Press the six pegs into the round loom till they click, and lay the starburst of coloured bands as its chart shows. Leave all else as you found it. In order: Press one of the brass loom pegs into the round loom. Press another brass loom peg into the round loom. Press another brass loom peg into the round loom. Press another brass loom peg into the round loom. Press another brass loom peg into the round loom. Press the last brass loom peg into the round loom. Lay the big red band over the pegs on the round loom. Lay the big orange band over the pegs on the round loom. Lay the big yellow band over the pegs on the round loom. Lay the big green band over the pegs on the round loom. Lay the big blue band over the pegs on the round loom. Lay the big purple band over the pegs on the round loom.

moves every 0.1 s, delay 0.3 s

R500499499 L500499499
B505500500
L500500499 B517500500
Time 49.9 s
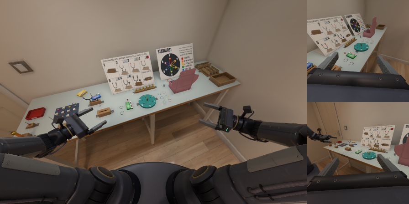C548 R562608329413509549549503587110e589540260 L426618332559524577577513438110e417537255

B532500500
B545500500
B554500500
B556500500
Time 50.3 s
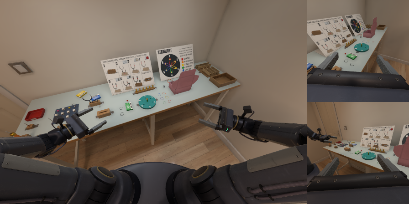C548 R562608330413509549549502587110e589540260 L426617332559523578577513438110e417537254

B552500500
B542500500
B529500500
B513500500
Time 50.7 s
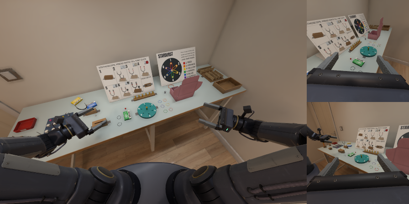C548 R562608329413510549549503587110e589540257 L427618331559524577577512438110e417537251

R500499497
hold
hold
hold
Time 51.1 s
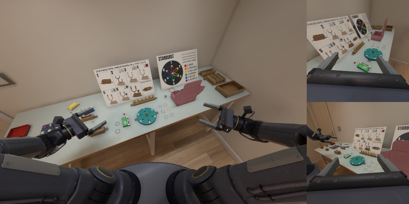C548 R562608328413509548549503587110e589540259 L427618331559524577577512438110e417537253

hold
hold
hold
R500500499
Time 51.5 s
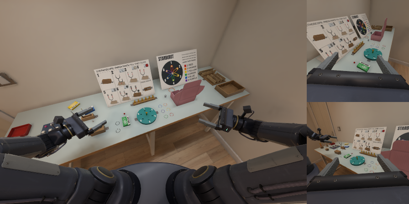C548 R562608329413509549549503587110e589540260 L426618332559524577577512438110e417537255

R499502501499500500500
R496505504497500499500
R493509507496500498500
R490514510494500497500
R487518513492500496500
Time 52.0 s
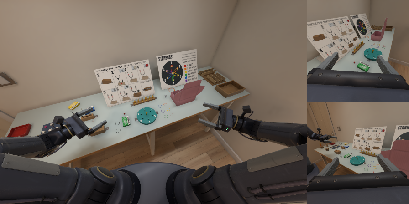C548 R562609330413510548549504587110e589541260 L426618332559524577577512438110e417537255

R483522515490500495500
R480524517489501494500
R477527518488501493500
R476528519488502492500
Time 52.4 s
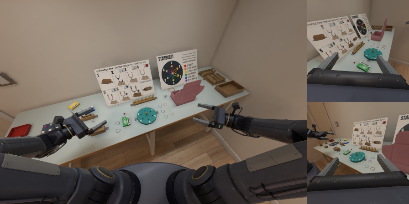C548 R557616335414519547549510587110e591542263 L426618332559524577577512438110e417537255

R474529519488503491500e506508517
R472530519488504490500e505509519
R471529518488505490500e502508522
R469528517490505489500e499508524
